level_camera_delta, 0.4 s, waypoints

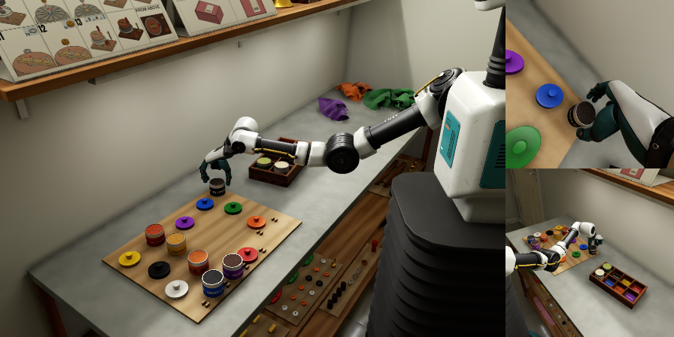R -134 730 1202, 0 100 0, -94 0 35, 66, tips 15 6 124, 24 87 125, 6 87 125, -10 40 66, -21 39 60. Base. Camera 792, -1 50 87, 100 1 0

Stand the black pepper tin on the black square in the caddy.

R500509500500500500501t500500500i500501500m500500500r500500499l500500500 B500500500
